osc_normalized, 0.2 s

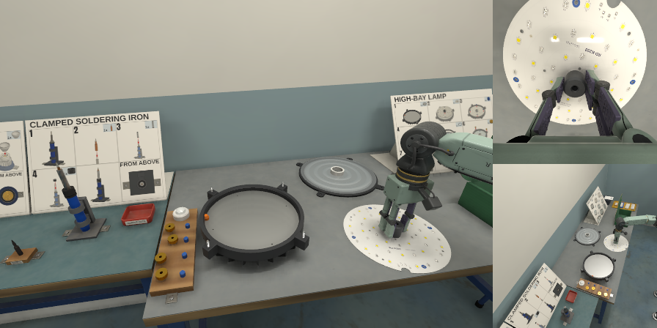R 773 -127 27, 0 0 -100, 0 100 0, 35. Base. Camera 333 318 493, 88 -11 -47, -14 -99 -4

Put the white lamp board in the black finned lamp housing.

[0.000, -0.001, 0.113, 0.000, 0.000, 0.000, 0.61, 0.000, 0.000, 0.000]
